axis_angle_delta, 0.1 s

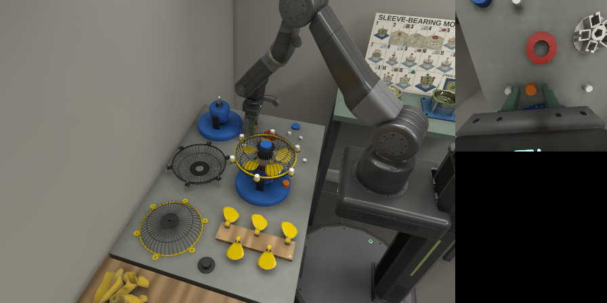R 524 -226 16, 0 0 -100, 0 100 0, 44. Base. Camera 287 779 862, 24 -68 -69, -95 -31 -2

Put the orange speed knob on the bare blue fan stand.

position: 0.0 0.0 0.0; gripper: 0.4
base: 0.0 0.0 0.0
